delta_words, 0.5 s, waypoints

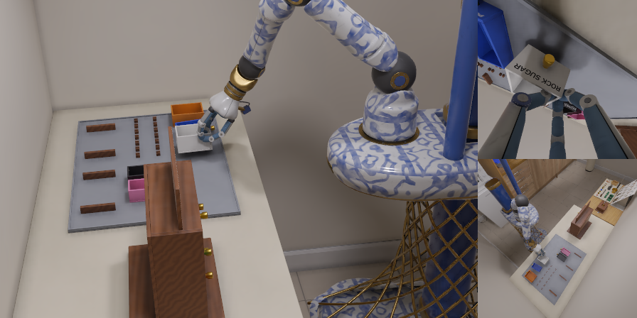R -126 990 1842, -56 82 -8, 14 0 -99, 0, tips 0 -10 146, 4 4 146, -6 4 145. Base. Camera 1871, -1 50 86, 100 3 0

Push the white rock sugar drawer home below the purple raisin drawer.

R right 40 up 20 near 178 open 19t500521487i477485480m524485480 B500500500
